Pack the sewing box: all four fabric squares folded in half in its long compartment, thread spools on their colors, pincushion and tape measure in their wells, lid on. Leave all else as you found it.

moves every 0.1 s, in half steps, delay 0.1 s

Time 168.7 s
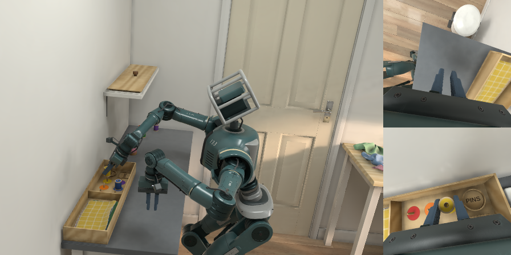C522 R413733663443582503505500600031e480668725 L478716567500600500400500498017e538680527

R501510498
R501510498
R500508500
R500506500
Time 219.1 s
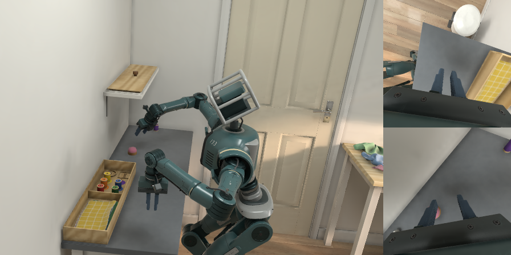C522 R443721770460582541572500569048e530673789 L478716567500600500400500498017e538680527

R523502607500520500500
R523504604500520500500
R524506605500520500500
R523506604500518500500
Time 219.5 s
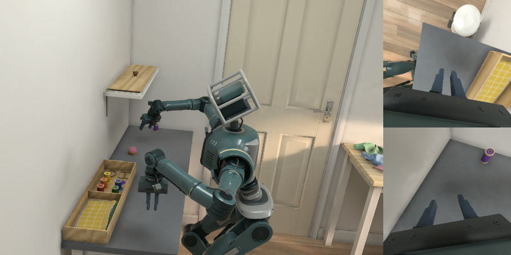C522 R448722794467582547582500557051e538679792 L478716567500600500400500498017e538680527

R523506607502516501500
R523506604502514501500
R522506601500512500500
R521506597501510498503
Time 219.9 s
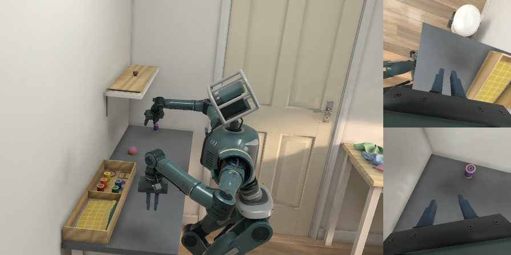C522 R453723817473582550588500547051e543682793 L478716567500600500400500498017e538680527

R519506586503506500500
R518508578502504501500
R515514565
R513518555500502500500
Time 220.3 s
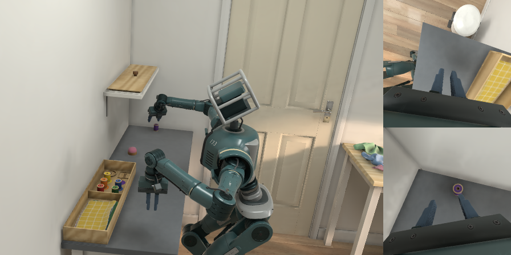C522 R457725836475582552590500543054e544683794 L478716567500600500400500498017e538680527

R510516543500502500500
R507514533
R506510522
R503506512
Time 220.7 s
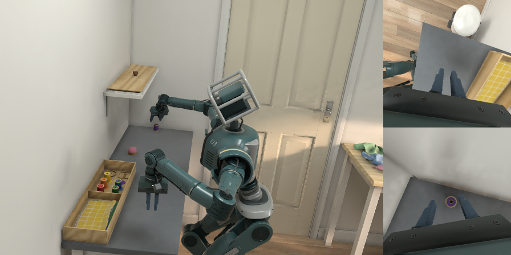C522 R458728845476582552590500543054e543683793 L478716567500600500400500498017e538680527

R501504506
hold
hold
hold
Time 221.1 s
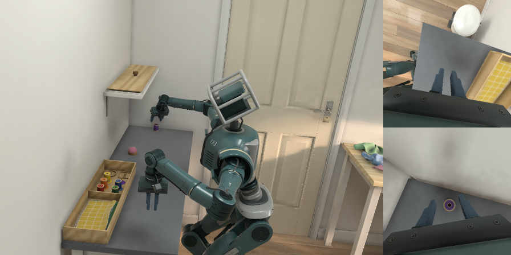C522 R459729846476582552590500543054e543683793 L478716567500600500400500498017e538680527

R500504500
R500510500
R500520500
R500526500
R500530500
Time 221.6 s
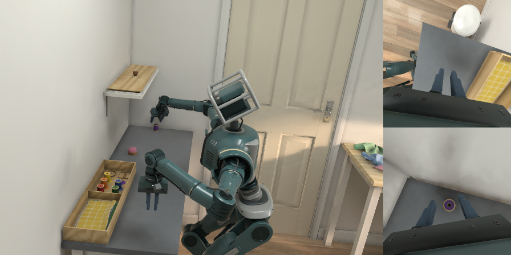C522 R458732846476582552590500543054e543683793 L478716567500600500400500498017e538680527

R500530500
R500530500
R497528500
R497522500
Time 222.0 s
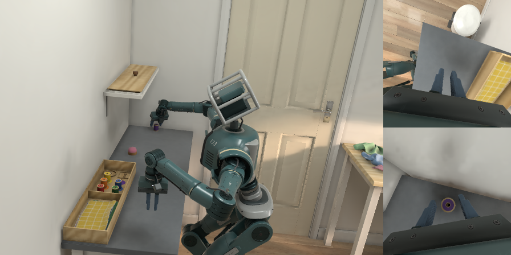C522 R458739846476582552590500543054e542684793 L478716567500600500400500498017e538680527

R500514500
hold
hold
hold
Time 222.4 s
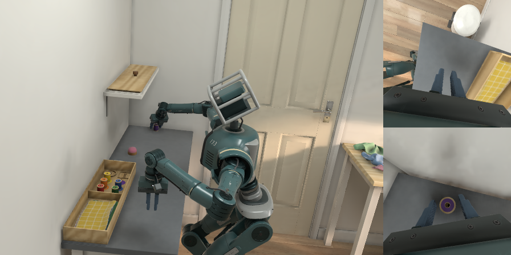C522 R458741846476582552590500543054e542684793 L478716567500600500400500498017e538680527

R500500500500500500460
R500500500500500500460
R500500500500500500460
R500500500500500500460
R500500500500500500467
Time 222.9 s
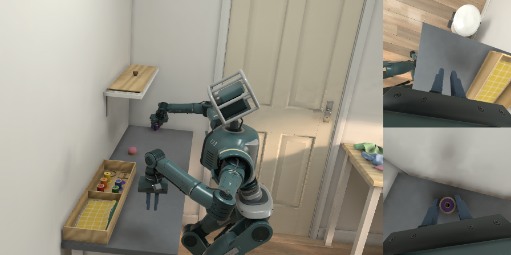C522 R458741846476582552590500543030e542684793 L478716567500600500400500498017e538680527

hold
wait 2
R500496500
R500490500
R498478499
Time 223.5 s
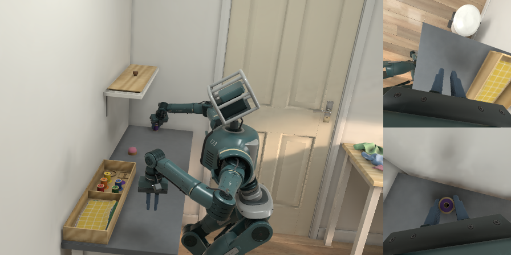C522 R458741846476582552590500543030e542684793 L478716567500600500400500498017e538680527

R498468499
R501460498
R501456496
R496450476500496500500
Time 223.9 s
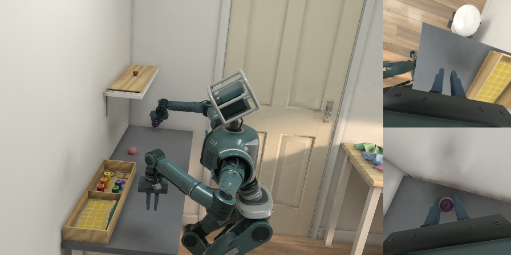C522 R458733846476582552590500543030e543683793 L478716567500600500400500498017e538680527

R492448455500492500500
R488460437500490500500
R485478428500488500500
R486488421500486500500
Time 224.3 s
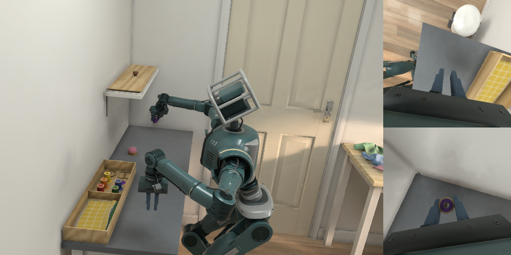C522 R456724835472582550588500548030e546684794 L478716567500600500400500498017e538680527

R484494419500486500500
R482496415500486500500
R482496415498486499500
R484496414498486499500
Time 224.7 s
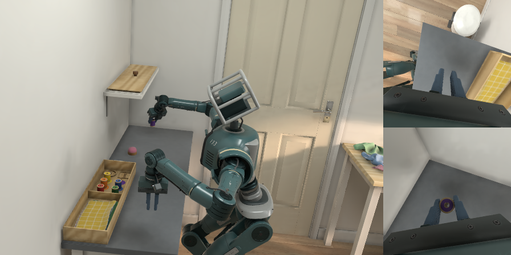C522 R453722817467581548582500557030e546684794 L478716567500600500400500498017e538680527

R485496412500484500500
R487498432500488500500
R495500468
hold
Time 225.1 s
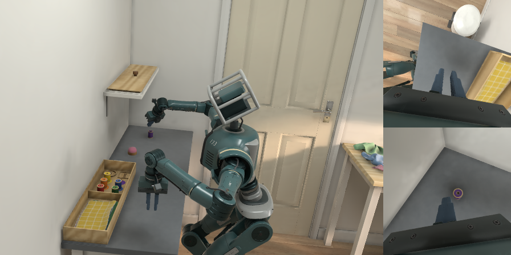C522 R451722800463581544576500565000e544683794 L478716567500600500400500498017e538680527

hold
R500502503500498500540
R499504507500498500540
R501508516500496500540
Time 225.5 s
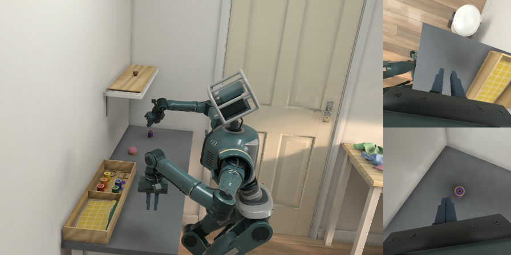C522 R451722801462582544576500565009e545683794 L478716567500600500400500498017e538680527

R503512522500492500540
R503512522500492500535
R501512521500492500500
R501512521500490500500
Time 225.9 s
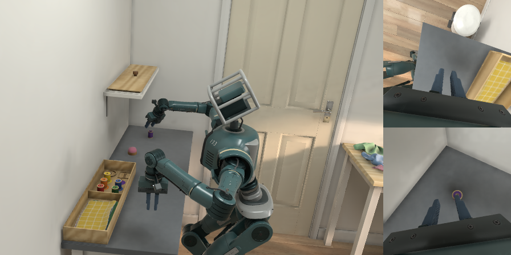C522 R451725806460582542572500570045e547684794 L478716567500600500400500498017e538680527

R503512522500492500500
R503512522500492500500
R501512521500492500500
R501510516500494500500
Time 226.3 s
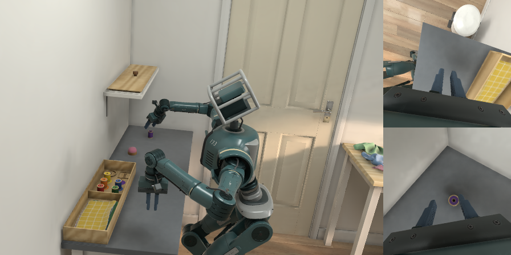C522 R451727810458582539567500574053e550685794 L478716567500600500400500498017e538680527

R500506510500496500500
hold
hold
hold
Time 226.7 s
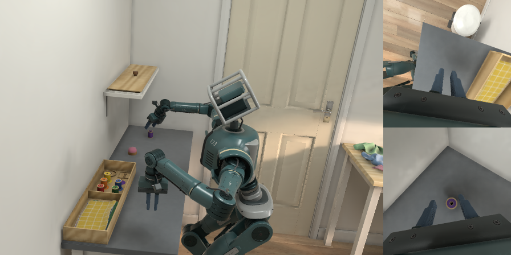C522 R451728812457582538566500575053e550686794 L478716567500600500400500498017e538680527

hold
hold
R501500498
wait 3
R500502500
R500506503
R501514506
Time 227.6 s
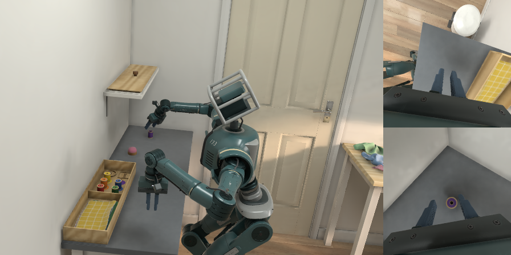C522 R452729812457582538566500575053e550686794 L478716567500600500400500498017e538680527

R502520507
R502522507
R502524507
R502524504
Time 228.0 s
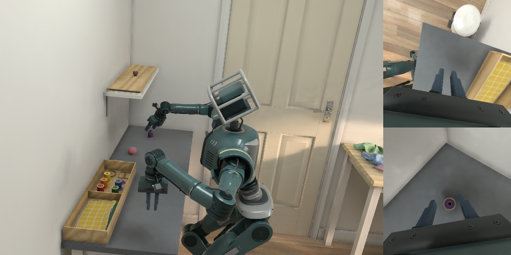C522 R452733813457582538566500575053e551686794 L478716567500600500400500498017e538680527

R502524501
R500524500
R498526499
R498524499
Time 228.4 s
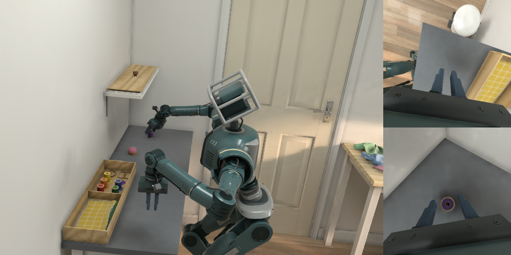C522 R452739813457582538566500575053e551686794 L478716567500600500400500498017e538680527

R500520500
R502516501
R500510500
R500504500
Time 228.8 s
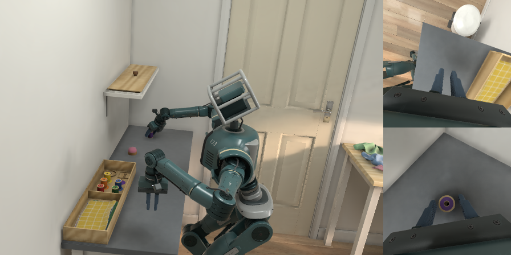C522 R452742813457582538566500575053e550686794 L478716567500600500400500498017e538680527

hold
hold
hold
R500500500500500500460
R500500500500500500460
